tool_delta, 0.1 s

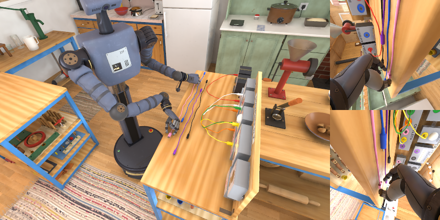R -23 814 631, -33 58 -75, 92 0 -40, 15, tips 15 26 124, 15 68 125, 7 44 74, -10 40 66, -22 39 59. L 196 814 1142, 32 59 74, -92 0 39, 16, tips 15 -26 124, 15 -69 126, 6 -44 74, -10 -40 66, -22 -39 60. Base. Camera 1691, -5 70 71, 100 7 0

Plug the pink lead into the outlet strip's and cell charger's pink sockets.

R507500505500499500499t500500500i500500500m500500500r500499499l500500500 L506500505500498500501t500500500i500500500m500500500r500500500l500500500 B500500500
